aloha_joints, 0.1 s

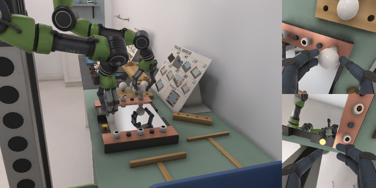R joints -13 -35 112 40 -84 76, 195 -123 132, 0 0 -100, 34 -94 0, 31, tips 0 -24 145, 12 23 146, -12 23 146. L joints -15 -7 89 -11 -60 -153, 405 141 103, -26 -3 -96, 95 14 -26, 43, tips 0 31 145, 12 -29 147, -12 -30 147. Torso joints 837. Base. Camera 90 -908 505, 27 89 -37, 96 -28 3
[-0.255, -0.119, 1.551, -0.197, -1.043, -2.676, 0.34, 0.000, 0.031, 0.145, 0.012, -0.029, 0.147, -0.012, -0.030, 0.147, -0.229, -0.611, 1.953, 0.694, -1.465, 1.334, 0.24, 0.000, -0.024, 0.145, 0.012, 0.023, 0.146, -0.012, 0.023, 0.146, 0.837, 0.000, 0.000, 0.000]

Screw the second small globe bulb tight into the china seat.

[-0.260, -0.112, 1.542, -0.366, -1.184, -2.142, 0.36, 0.000, 0.032, 0.145, 0.012, -0.029, 0.147, -0.012, -0.031, 0.147, -0.230, -0.611, 1.953, 0.694, -1.465, 1.334, 0.24, 0.000, -0.024, 0.145, 0.012, 0.024, 0.146, -0.012, 0.023, 0.146, 0.837, 0.000, 0.000, 0.000]
